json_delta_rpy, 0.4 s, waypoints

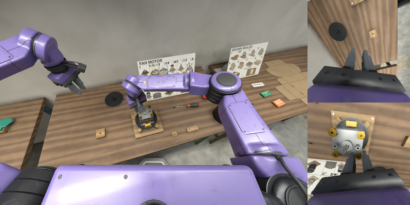R 431 90 167, -1 0 -100, -52 85 0, 23. L 443 348 327, 0 -1 -100, -97 26 0, 23. Base. Head 0 57. Camera 120 1 720, 54 0 -84, 0 -100 0

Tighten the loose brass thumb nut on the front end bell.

{"right": {"position": {"x": 0.0, "y": -0.7, "z": -0.1}, "rotation": {"roll": 0.0, "pitch": 0.0, "yaw": 0.3}, "grip": 0.00}, "left": {"position": {"x": -0.2, "y": -0.1, "z": 0.1}, "rotation": {"roll": -0.1, "pitch": 0.2, "yaw": 0.0}}, "base": {"forward": -0.4, "left": 0.0, "turn_left": 0.0}, "head": {"pan": 0.0, "tilt": -0.1}}
